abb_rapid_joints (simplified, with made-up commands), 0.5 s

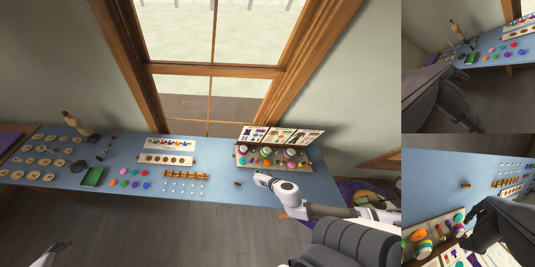R joints -65 54 122 -33 -39 -12, 231 -481 175, 45 -77 -46, 45 63 -63, 17, tips 15 25 124, 22 69 125, 5 44 74, -11 40 66, -27 38 59. L joints -13 43 124 28 -68 24, 430 400 239, 0 0 -100, -100 0 0, 96, tips 15 12 123, 26 -105 124, 5 -106 125, -16 -106 122, -40 -102 103. Torso joints 584. Base. Camera 219 -43 908, 47 -35 -81, -59 -81 0
T_ROB_R: MoveAbsJ [-64.7,53.8,122.3,-32.5,-39.4,-11.9], v10, fine, tool0;
T_ROB_R: g_MoveTo 16.8;
T_ROB_R: Set_thumb [14.7,24.5,124.1];
T_ROB_R: Set_index [22.4,68.8,125.3];
T_ROB_R: Set_middle [5.0,43.9,73.8];
T_ROB_R: Set_ring [-11.3,40.3,65.6];
T_ROB_R: Set_little [-27.1,37.7,59.5];
T_ROB_L: MoveAbsJ [-12.6,42.8,123.6,28.3,-68.3,23.9], v10, fine, tool0;
T_ROB_L: g_MoveTo 96.0;
T_ROB_L: Set_thumb [15.0,12.0,123.1];
T_ROB_L: Set_index [25.9,-105.4,124.4];
T_ROB_L: Set_middle [5.0,-106.2,125.3];
T_ROB_L: Set_ring [-16.1,-106.3,121.7];
T_ROB_L: Set_little [-39.7,-102.0,103.2];
Set_torso [584.4];
Set_base [0.0,0.0,0.0];

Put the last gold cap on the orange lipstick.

T_ROB_R: MoveAbsJ [-64.0,51.1,122.0,-31.6,-39.0,-1.1], v40, fine, tool0;
T_ROB_R: g_MoveTo 16.7;
T_ROB_R: Set_thumb [14.8,24.6,124.1];
T_ROB_R: Set_index [22.0,68.1,125.3];
T_ROB_R: Set_middle [5.0,43.9,73.4];
T_ROB_R: Set_ring [-11.4,40.1,65.5];
T_ROB_R: Set_little [-27.1,37.7,59.6];
T_ROB_L: MoveAbsJ [-12.5,42.7,123.6,28.3,-68.4,23.8], v10, fine, tool0;
